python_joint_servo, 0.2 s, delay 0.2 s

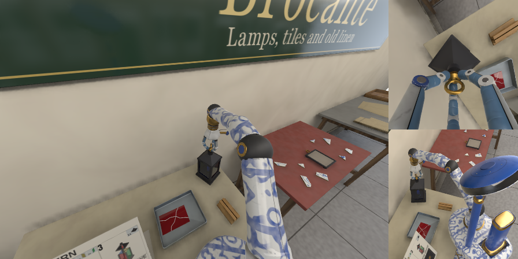R joints -4 46 23 59 -17 78 -134, 624 155 266, 0 0 -100, -93 38 0, 19, tips 0 -16 147, 16 10 147, -16 9 146. Torso joints 585. Base. Camera 27 165 825, 80 13 -58, 16 -99 0
arm.servo_j([-0.075, 0.807, 0.394, 1.032, -0.289, 1.355, -2.337])
arm.gripper.move(0.019)
arm.move_thumb(0.000, -0.016, 0.147)
arm.move_index(0.016, 0.010, 0.147)
arm.move_middle(-0.016, 0.009, 0.146)
torso.move(0.585)
base.move(0.000, 0.000, 0.000)

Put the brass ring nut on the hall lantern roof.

arm.servo_j([-0.074, 0.809, 0.393, 1.039, -0.290, 1.346, -2.335])
arm.gripper.move(0.004)
arm.move_thumb(0.000, -0.005, 0.142)
arm.move_index(0.002, 0.000, 0.139)
arm.move_middle(-0.005, 0.003, 0.141)
